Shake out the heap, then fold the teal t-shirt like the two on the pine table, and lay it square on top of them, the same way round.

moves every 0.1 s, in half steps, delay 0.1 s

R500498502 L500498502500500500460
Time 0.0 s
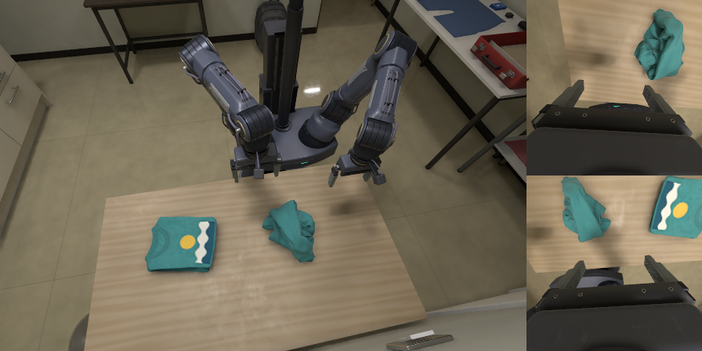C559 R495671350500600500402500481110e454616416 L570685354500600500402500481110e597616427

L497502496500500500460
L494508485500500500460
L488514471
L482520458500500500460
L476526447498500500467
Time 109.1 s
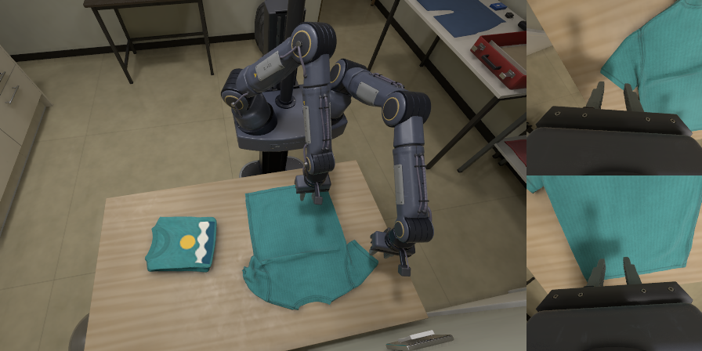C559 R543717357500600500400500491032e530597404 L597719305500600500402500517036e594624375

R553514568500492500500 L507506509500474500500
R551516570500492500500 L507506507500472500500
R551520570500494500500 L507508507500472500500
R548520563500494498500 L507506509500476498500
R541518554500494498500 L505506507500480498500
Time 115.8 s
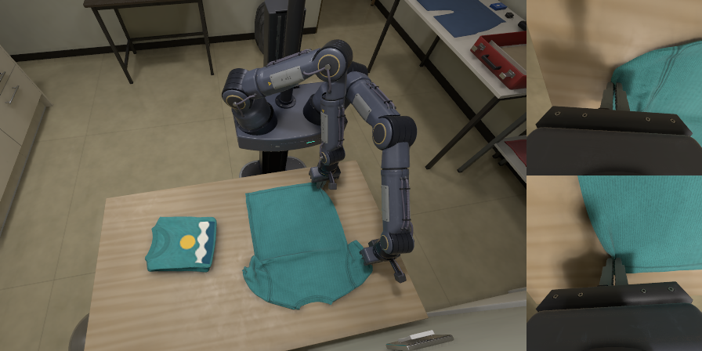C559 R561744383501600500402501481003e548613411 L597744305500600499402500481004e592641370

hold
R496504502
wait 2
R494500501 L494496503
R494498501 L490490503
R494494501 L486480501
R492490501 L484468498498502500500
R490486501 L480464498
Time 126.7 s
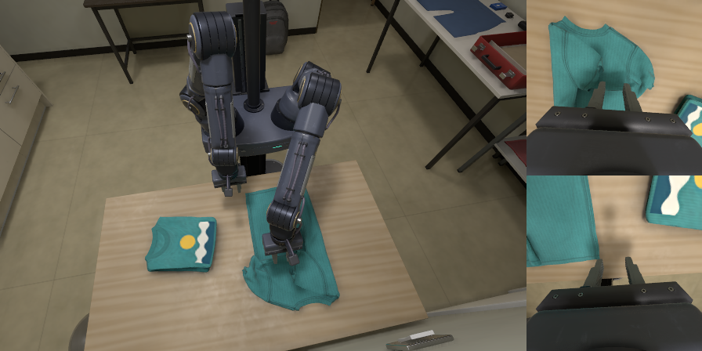C559 R471716360501600500402501481040e471585391 L517713300505597476402500481032e534612374

R462490460 L561492551510500503500
R468490459 L557494554510500503500
R473490451 L552498558512500501500
R478492443 L546498563512500501500
R481494432e505520470 L545500571510500501500
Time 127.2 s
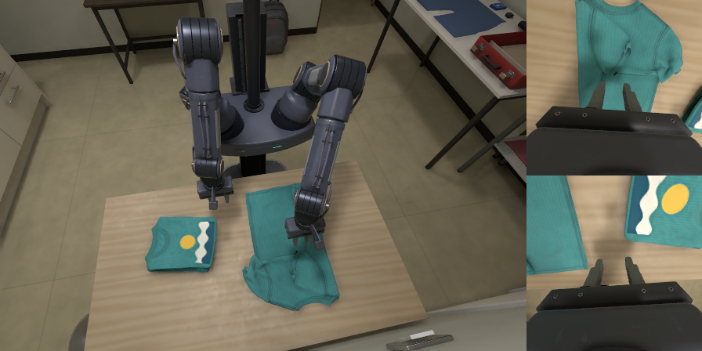C559 R461714346500600500402500481040e464586384 L535712316502599487402500481032e549602381

R486492422e508524465 L542500577510500501500
R491492413 L538498582512500501500
R494494405 L534498584512500503500
R497496411 L528500579510500503500
R502496420 L521498573508500501500
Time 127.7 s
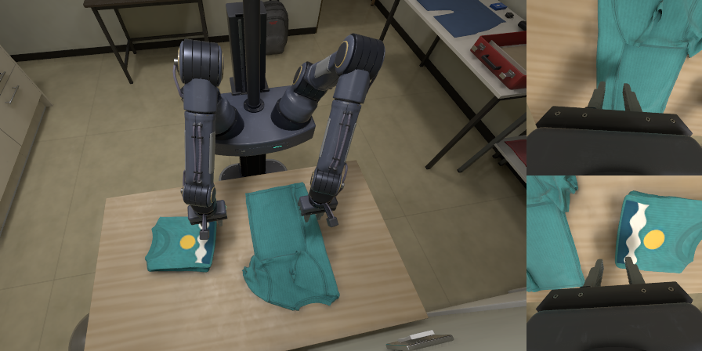C559 R458712324500600500402500481040e465592375 L544712336500600496402499481032e556596388

R504498442 L512498556506500501500
R502498460 L508498539504500500500
R502498480 L506500521
hold
hold
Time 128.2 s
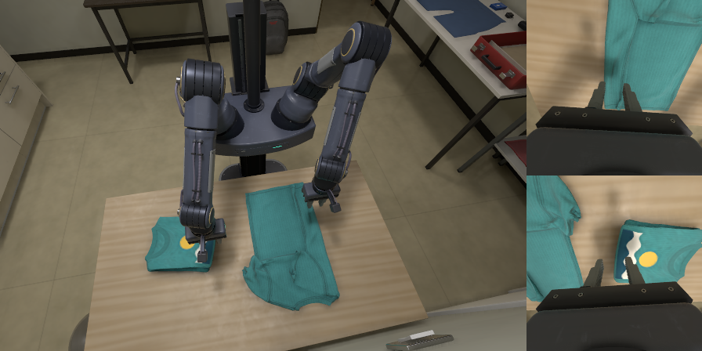C559 R459712312500600500402500481040e465599368 L547712346500600499402500481032e559592394

R500498502
R500498500500502500497 L498498504500500500496
R507500495500504500497 L489498509
R513502489500508500500 L476498516
R522504482500512500500 L461500526
R529506477500516500500 L448502533
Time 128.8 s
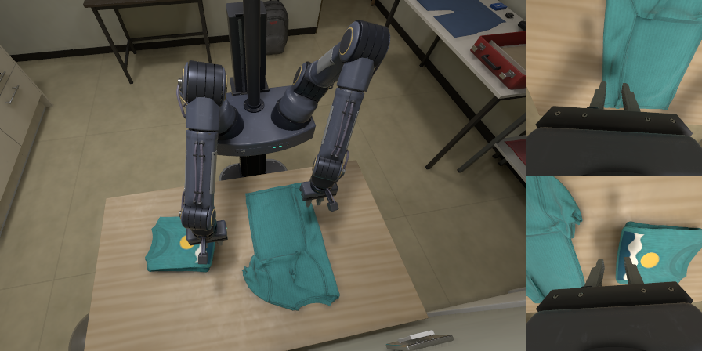C559 R461713310500600500401500485037e468601367 L543712349500600500402500481028e557591395

R535508471498520500500 L436504540
R537510470498522502500 L430504539502500500500
R539512470500524500500 L424506538
R537514474500524500500 L424508536
R533516477500524500500 L426510533
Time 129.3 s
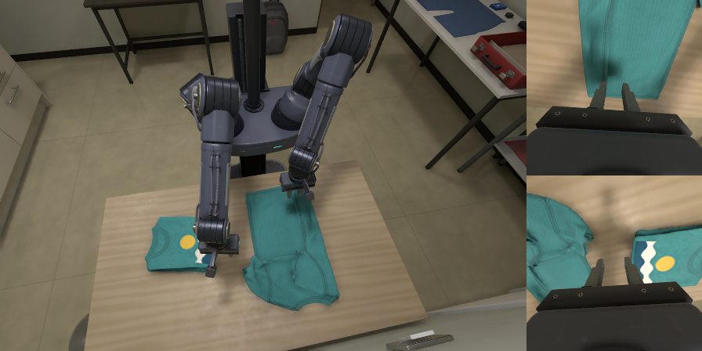C559 R470715302500600500400500503037e474608364 L527713357500600500402500481028e547589395

R534516479498522500500e529536489 L424512530500500500500
R532518481498522500500e529536491 L423516526
R532518483500520500500 L425522524
R530520485500520500500 L426528520
R528524487500520500500 L426530518
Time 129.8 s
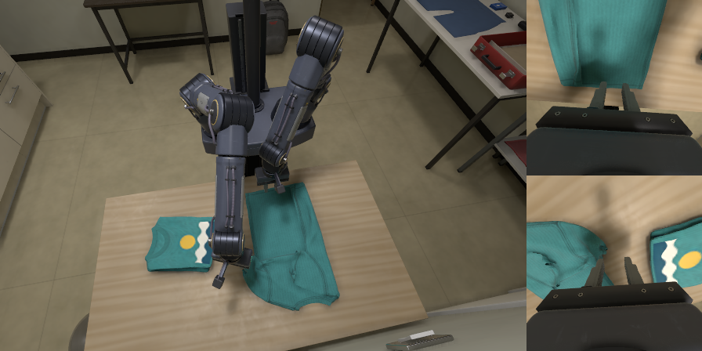C559 R479720296499600500403499524037e481617361 L506718365500600500402500481028e530591395

R525522489498518500500 L430530517
R521520492498516500500 L440528512
R517516496500512500500 L455524507
R510510499500508500500 L471516505
R506504501 L485508505
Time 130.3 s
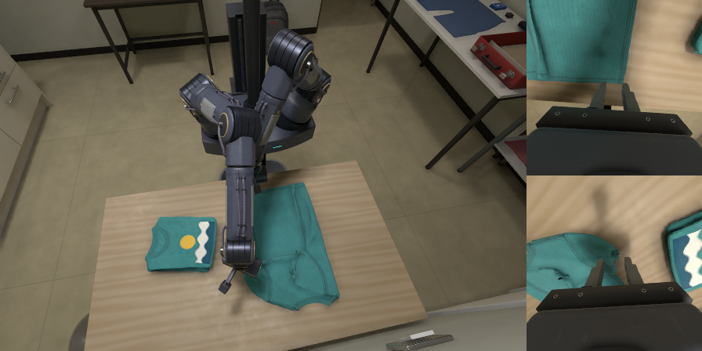C559 R486727293499600500408499540037e485625359 L488727368500600501402500481028e514598393

hold
hold
hold
hold
R500504502 L500504502
R500512502 L500512502
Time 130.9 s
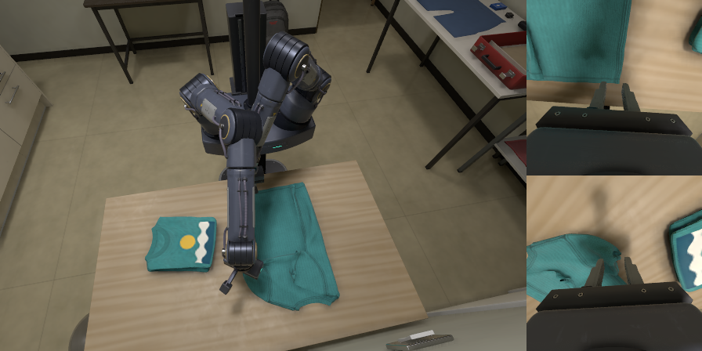C559 R486727293499600500409499541037e485626359 L487727369500600500402500481028e513599392

R500522504500502498500 L502524500
R500530504 L502530500
R500538502 L500536500
R502540502 L500540502
R502538504 L502540502
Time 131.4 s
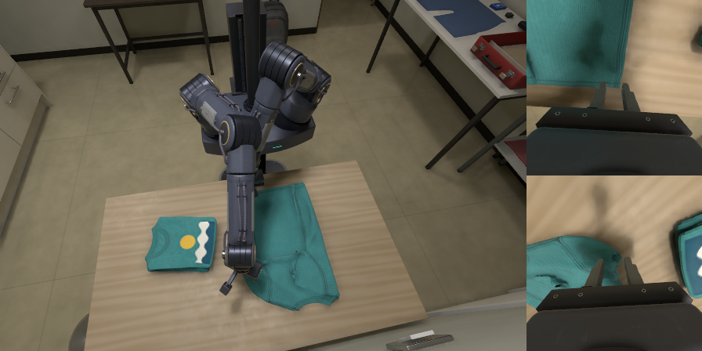C559 R486734293500600500409500542037e485630357 L487734368500600501402500481028e510604389

R500532504 L502534502
R500524502 L500526502
R500516502 L500516500
L500506502
hold
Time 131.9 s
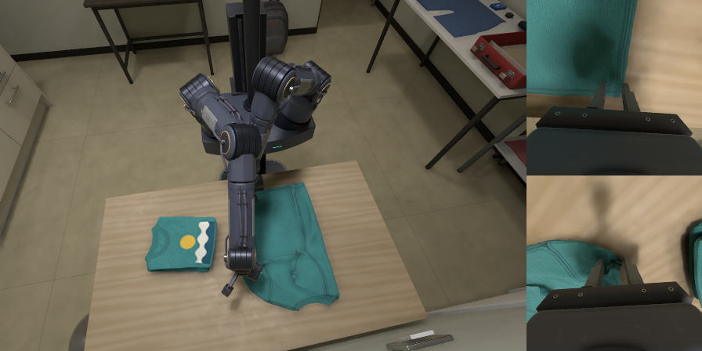C559 R486743293500600500409500542037e485635355 L487743368500600500402500481028e506610386

R502498502
L502500502
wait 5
R500500502 L502500502
L502502502
R500502502 L500504502
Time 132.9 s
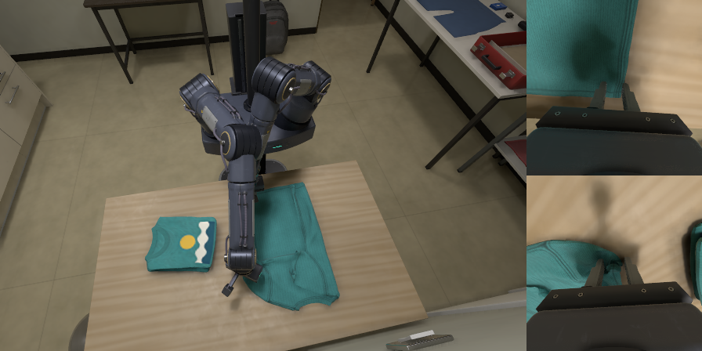C559 R486743293500600500409500542037e485635355 L487743369500600500402500481028e506611386

L500504500
R500502502
L500502502
L500504502
R502502502
hold
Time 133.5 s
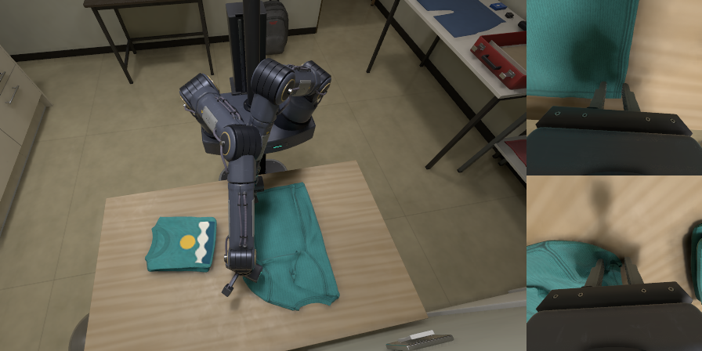C559 R486744293500600500409500542037e485636355 L487744368500600500402500481028e506611385

R500502502
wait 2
R500502502500500500495 L500502502500500500495
R502502502 L502502502
R502502502500500500489 L504504502500500502490
L504504502500500502490
R500502502500500500493 L506502503500500500490
R500502502 L504502502498500500497
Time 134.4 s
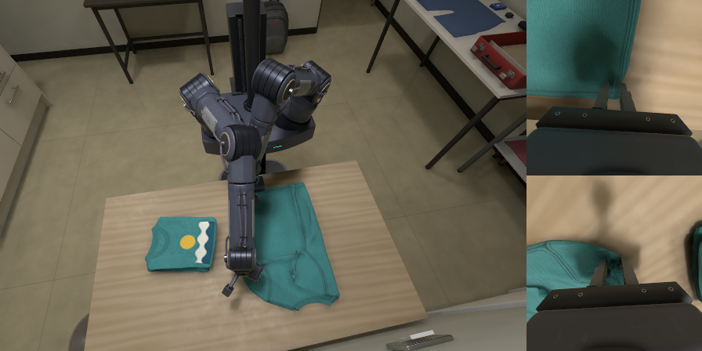C559 R486744293501600500409501542019e485636355 L488744369500600501402500481018e506611385

R500504502500500502495 L504504502498500500492
R502502502 L504502502
R502502502500500500495 L504502502500500500497
L504504502
R500504502500500500497 L504504502500500500497
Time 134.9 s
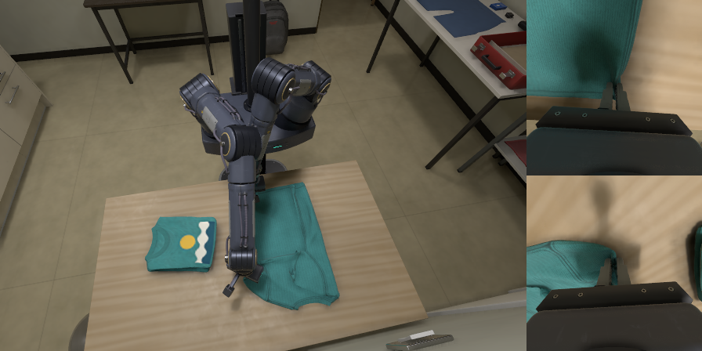C559 R487744293501600500409501542009e485636355 L488744369500600500402500481005e506611386

L506504503
R502502502 L506504503
L508502503
hold
L506504505
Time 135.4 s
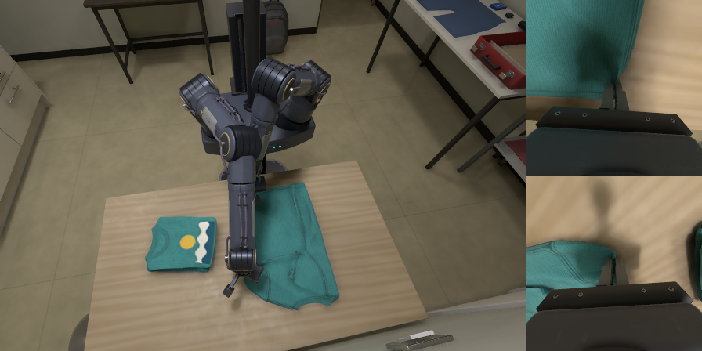C559 R487744293501600500409501542005e485636355 L489744369500600500402500481003e507611385

L504504504
hold
R502502502
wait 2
Le509506491
Le522506482
Le531508475
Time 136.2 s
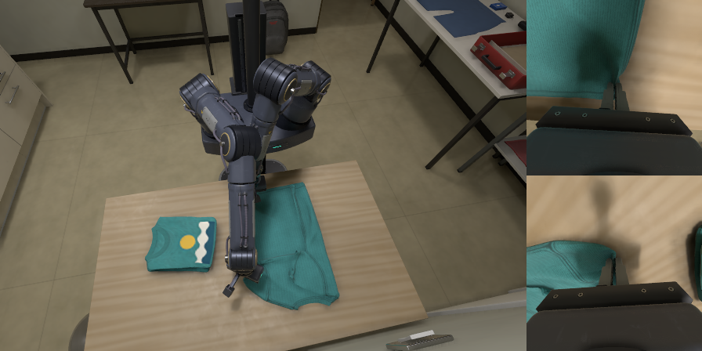C559 R487744293501600500409501542005e485636355 L489744369500600499402500481003e507611385

Le535510473
Le539512472
Le543516470
Le545518470
Le549522469
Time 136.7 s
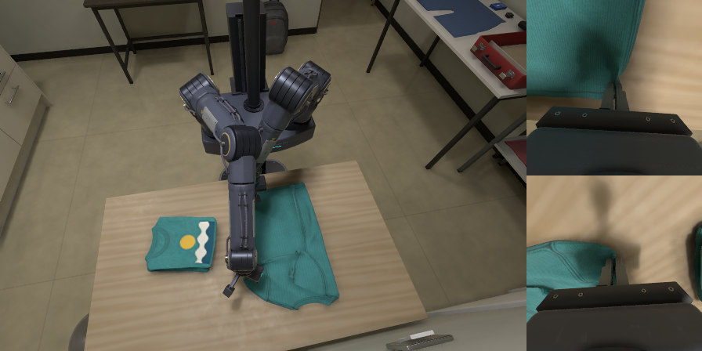C559 R487744293501600500409501542005e485636355 L489744369500600500402500481003e519614377

Le556528466
Le562534464
Le564540466
Le568548467
Le570556467
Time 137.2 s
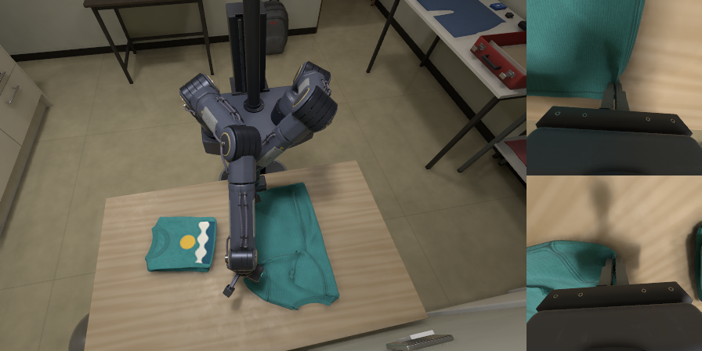C559 R487744293501600500409501542005e485636355 L489744369500600500402500481003e536622369

Le572566469
Le569572475
R498500498500496500500 L504502502e550556485
R495496493500492502500 L504500502
R491488487498488502500 L502498502
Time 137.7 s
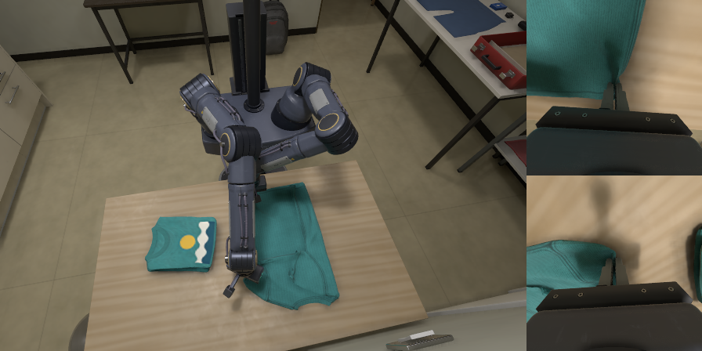C559 R487743292500600500408500539005e485637354 L490744369500600500402500481003e549635364

R490482483496484500500 L504494502
R490476481496480500500 L506490503
R494472481496476502500 L506488503
R502468484496474502500 L506488503502502500500
R509468491496476502500 L506490505
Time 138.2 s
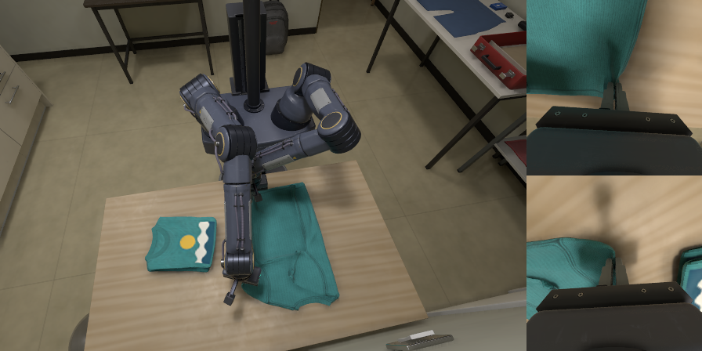C559 R485737287500600497402501520005e482634354 L491742369500600500402500482003e551633364

R521468496498478500500 L506490505500500500500
R532466499498478500500 L506490505
R538466502496478502500 L508490503
R540470506496480502500 L508490503
R539472508496480500500 L508490505
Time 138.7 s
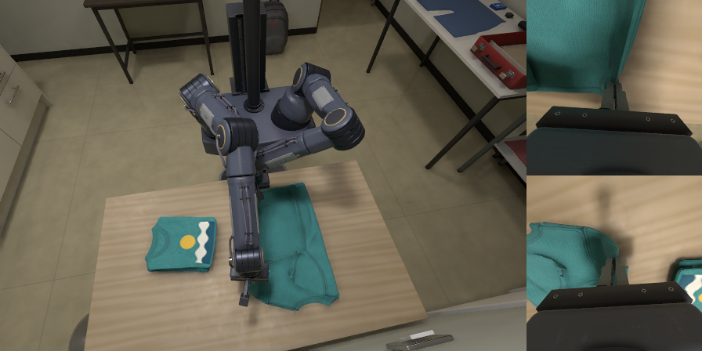C559 R493729286500600494400500499005e484629357 L493739370500600501402500482003e553631365

R535474508496478500500 L510490505
R535476508496478502500 L512490503
R539480510496482502500 L510492505
R541482510496488500500 L510494505
R539484510496494500500 L512494505
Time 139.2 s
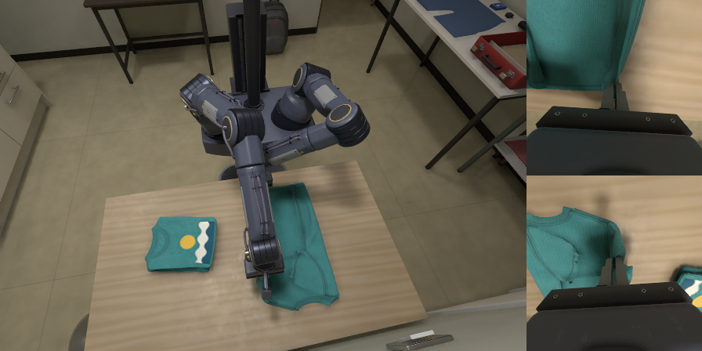C559 R504723288501600490402500482005e488625361 L495737371500600501402500482003e556629367

R541486508 L512494505
R543490508496500500500 L512496505
R541494508 L512498503
R543498510496500498500 L512498503
R543500510496500498500e527514513 L512498505
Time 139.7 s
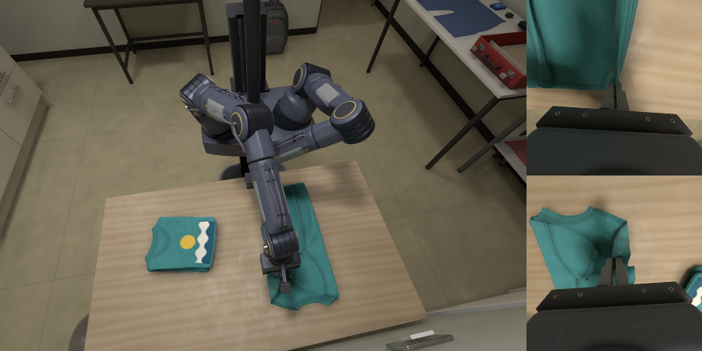C559 R514721290502599488402499481005e492626364 L498736371500600501402500482003e558627367

R543502510496500500500e527516513 L512500505e514504501
R541504510496500500500e521516510 L512500505
R541508508496500500500 L512502505
R539512508496500500500 L510502505
R537516508496500498500 L510504505
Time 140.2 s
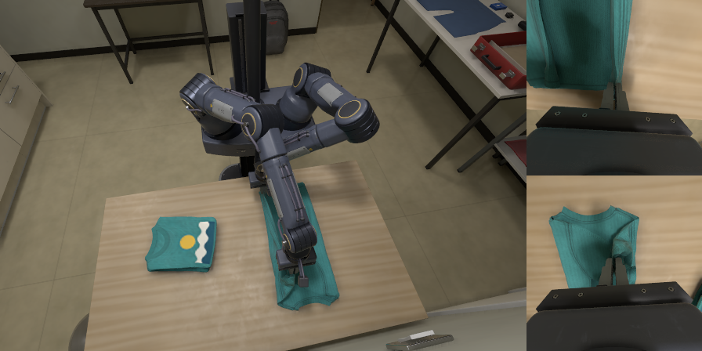C559 R528723292502599484402499481005e500630368 L502737372500600501402500482003e561627368

R537518508496500498500 L510506505
R535522510496500500500 L510506503
R533524509494500499500 L510506503
R529526507 L508508505
R529528507496498498500 L506510505
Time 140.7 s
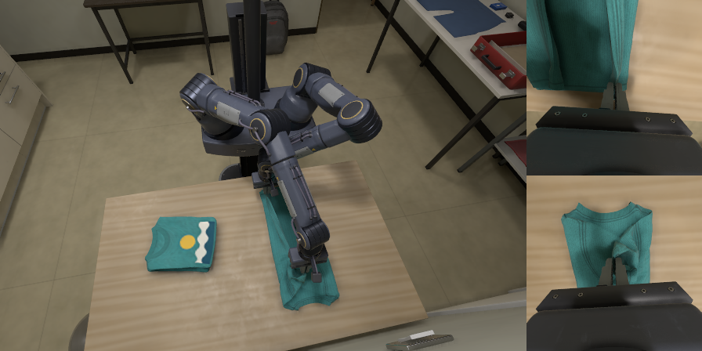C559 R538730294503598480402499482005e504637369 L505739373500600501402500482003e563628368

R525532507496498498500 L506510505
R523532506494500499500 L506508505
R518528504 L504508502
R512522503 L504508502
R504518502498500498500 L502506502
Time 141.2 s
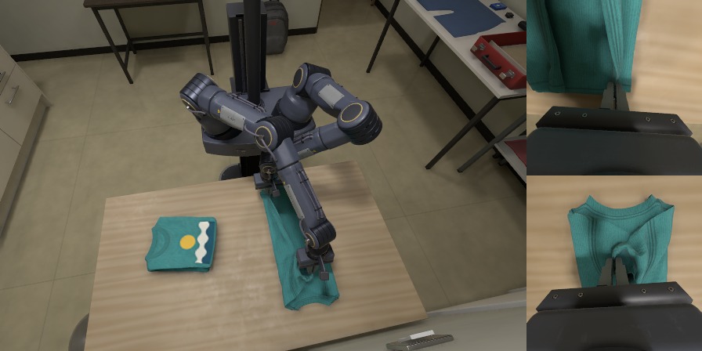C559 R543737295504597477402499481005e507644370 L506741373500600500402500482003e563629368

R502508502
R502502504
hold
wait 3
R498496502
L496500502
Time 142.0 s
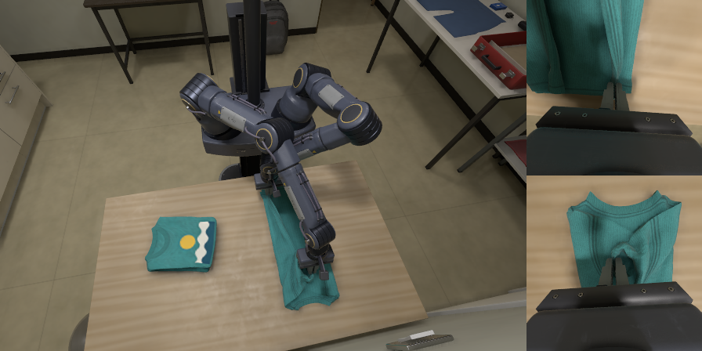C559 R544740295504597476402500481005e507645370 L507742373500600501402500482003e563630368

R498496500
hold
R498498502
hold
R500498502500500500515 L500500502500500500517
R502500502498500500500 L504500502
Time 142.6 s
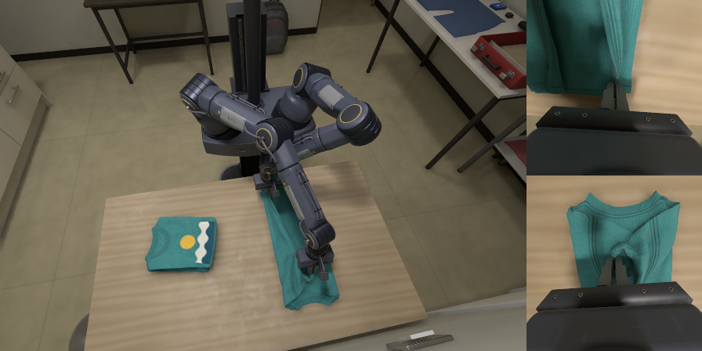C559 R544739295504597476402500481005e507645370 L506742373500600501402500482003e563630368

L506500503e512508501
R502500502 Le524522498
L500500502e530534497
R500498502498500500540 L502500502498498500525e526534499
R504500502496500500500 L508500503e522520502
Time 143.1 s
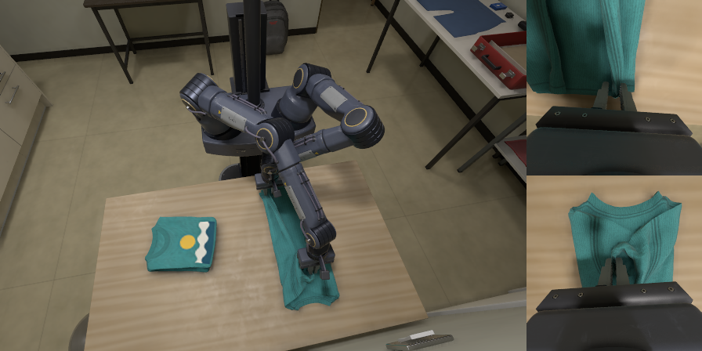C559 R544740295504597475402500481021e508646371 L507742374500600501402500482027e569635367

R512498503494500499500 L514498505e520504504
R517498506492500499500 L518498504
R523496508492500497500 L522498504
R523496510492500497500 L523498506
R521494508490500499500 L523496506
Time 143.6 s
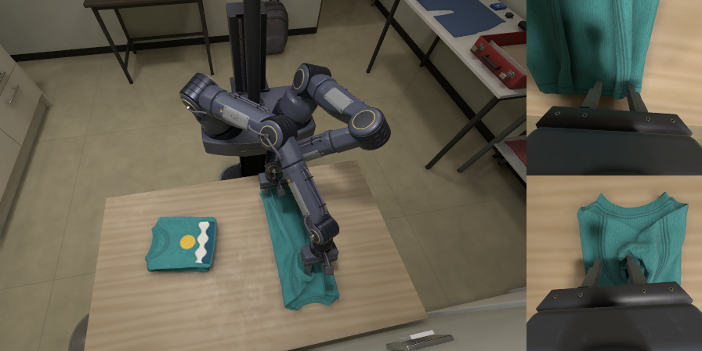C559 R549740296505595470402500481045e510646373 L511742374500600500402500481045e573635369

R521492508490500499500 L523494506e529500513
R519490510492500497500 L519492506e533508513
R513486509 L514488503e529506511
R507482507498500500500 L508484503e523500510
R503476506 L506478503e517490510
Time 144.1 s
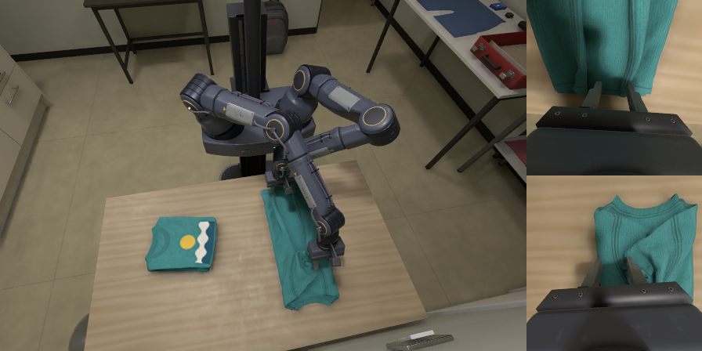C559 R554737298507593463402500481045e514644379 L518739376500600500402500481045e581635373

R501472506 L504474502e513484511
R500470504 L502472502e513488511
R498476504 L498474502e515496510
R498472504 L498476502e515500508
R498474504 L498476502e513500507
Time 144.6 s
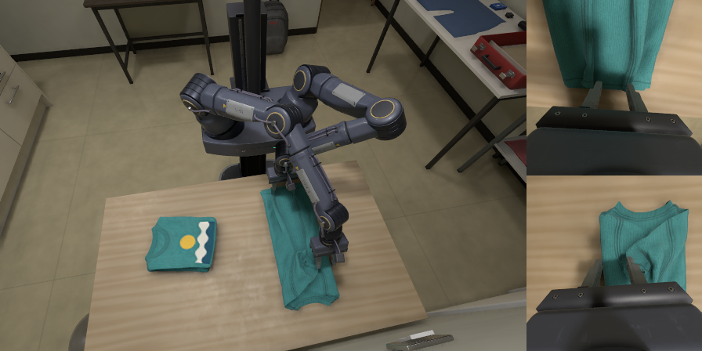C559 R555731299507593463402500481045e514640380 L519733376500600500402500481045e584632375

R496474504 L496474502
R494476503 L494476501
R494476503 L494476499e505494507
R494474501 L494476499e510504505
R492474501 L494478501e510506503
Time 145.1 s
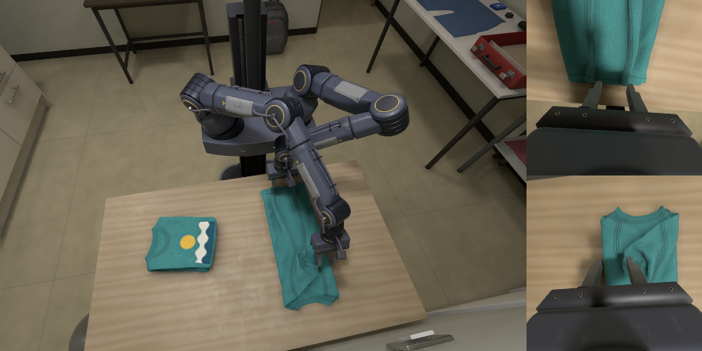C559 R554725300507593463402500481045e514635382 L518727376500600500402500481045e586630377

R492480501 L492482501e506506501
R494486501 L492486501e504504500
R496488502 L494490499
R496494502
hold
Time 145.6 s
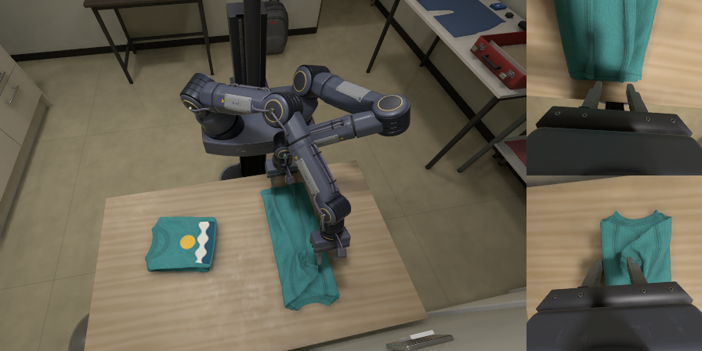C559 R553720300507593463402500481045e513632382 L517722375500600500402500481045e587631377

hold
hold
hold
Le514532497
Le524558496
Le524570496
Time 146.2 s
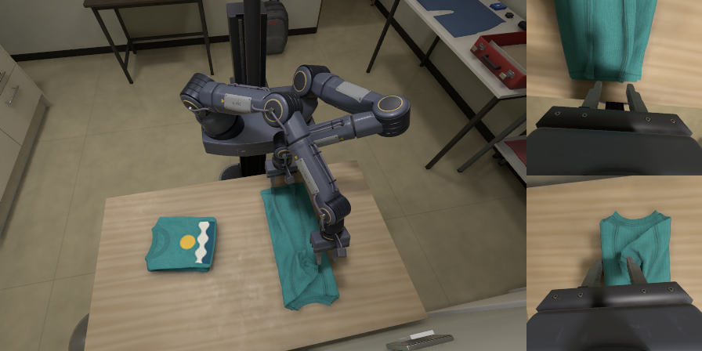C559 R553720300507593463402500481045e513631382 L517722375500600500402500481045e588634377

Le522568498
L498498502e514546499
Le504520498
hold
hold
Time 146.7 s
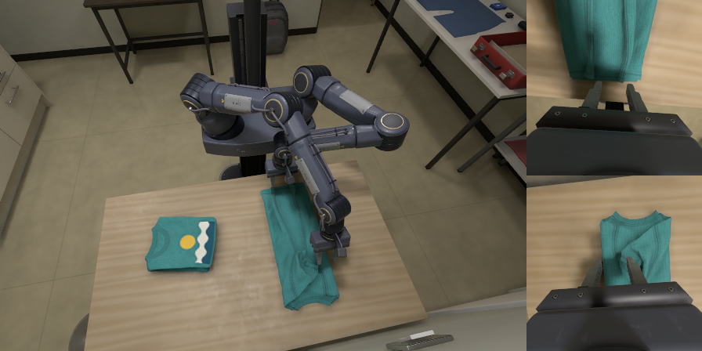C559 R553720300507593463402499481045e513631382 L517722375500600500402500481045e593647377

hold
hold
B506500500
B519500500
B531500500
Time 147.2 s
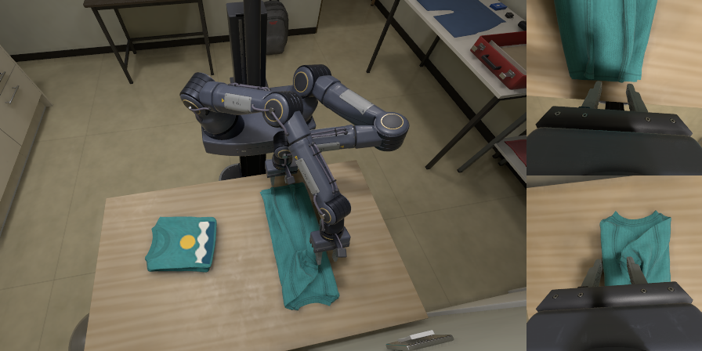C559 R553719298507593463402500481045e513631379 L517722374500600499402500481045e593647373

B534500500
B526500500
hold
hold
R497492508
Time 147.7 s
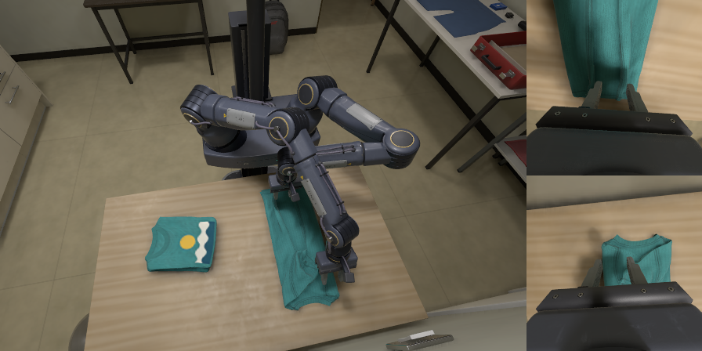C559 R556720285507593463402499481045e515631369 L519722361500600500402500481045e595647363

hold
hold
hold
hold
R498498502
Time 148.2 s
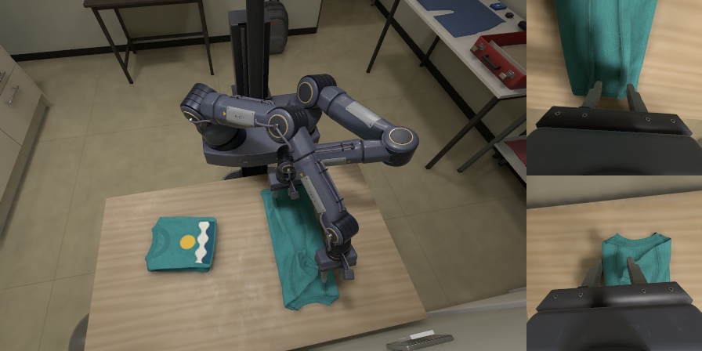C559 R556720286507593463402499481045e515631369 L519722362500600500402500481045e595647363

B501506500
B502519500
B503533500
B504539501
B503532501
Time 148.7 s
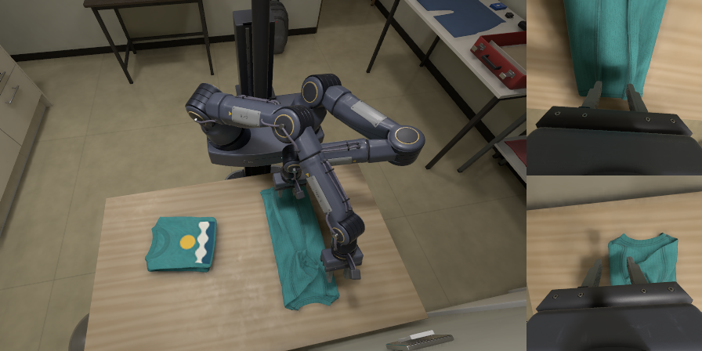C559 R565720287507593463402500481045e527632370 L529722363500600500402500481045e607647364

B502518500
hold
hold
hold
hold
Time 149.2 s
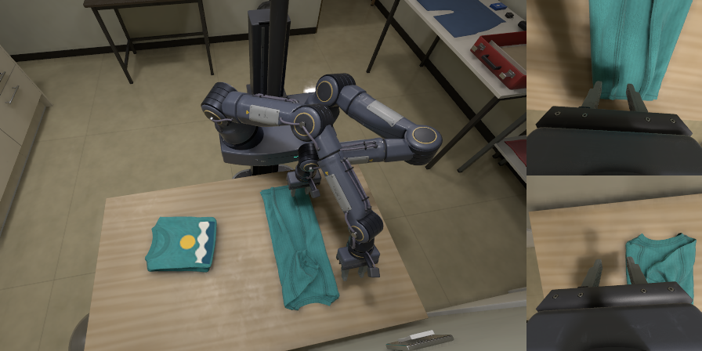C559 R572720287507593463402500481045e532631370 L535722363500600500402500481045e611647364

hold
hold
hold
R484496500502496500489 L506496499500504500489
R468494501504490502500 L517492496500508500500
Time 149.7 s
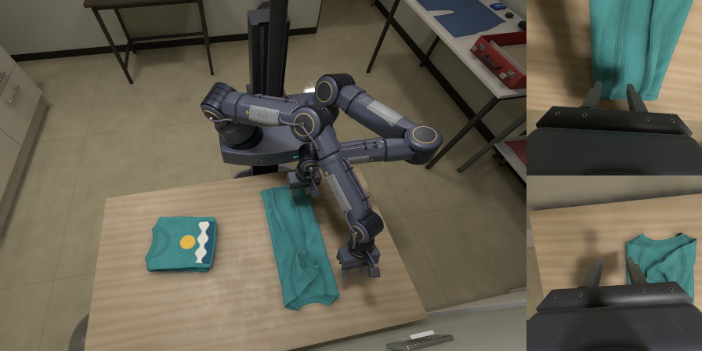C559 R572720287507593463402499481045e531631370 L536722363500600500402500482045e612647365

R448492501506486505500 L527488493500512500500
R434492499507482507500 L533484489500518500500
R424492496511476509500 L542480484500522500500
R416490495513472509500 L548480479500524498500e538490538
R418492495513472509500 L547482475500524498500
